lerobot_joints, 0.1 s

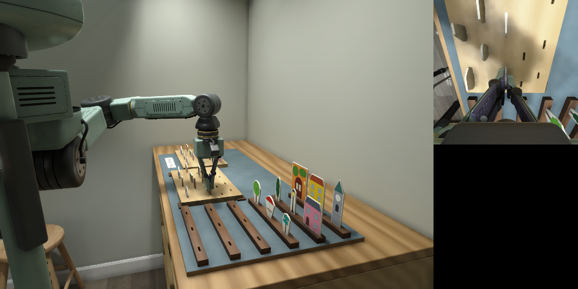R joints -43 99 81 120 78 93 56, 616 -129 58, 0 0 -100, 71 -70 0, 2. Torso joints 618. Base. Camera -54 -545 369, 84 49 -23, 50 -87 -1
{"j1.pos": -42.8, "j2.pos": 99.1, "j3.pos": 81.4, "j4.pos": 120.2, "j5.pos": 77.9, "j6.pos": 92.7, "j7.pos": 56.3, "grip.pos": 2, "t1.pos": 618.0, "forward.pos": 0.0, "left.pos": 0.0, "turn_left.pos": 0.0}

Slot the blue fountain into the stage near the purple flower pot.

{"j1.pos": -42.8, "j2.pos": 98.9, "j3.pos": 81.8, "j4.pos": 120.3, "j5.pos": 78.2, "j6.pos": 92.5, "j7.pos": 56.2, "grip.pos": 0, "t1.pos": 617.5, "forward.pos": 0.0, "left.pos": -0.1, "turn_left.pos": 0.0}
